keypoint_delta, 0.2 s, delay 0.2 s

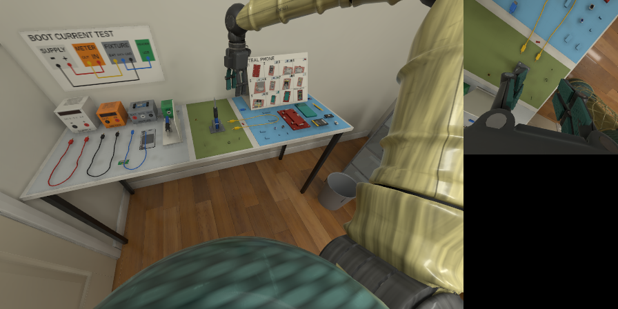R 18 319 697, -1 100 0, 55 1 -83, 60. Base. Camera 1371, 0 73 68, 100 0 0

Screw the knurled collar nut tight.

R519497494502501498502500498 B500500500
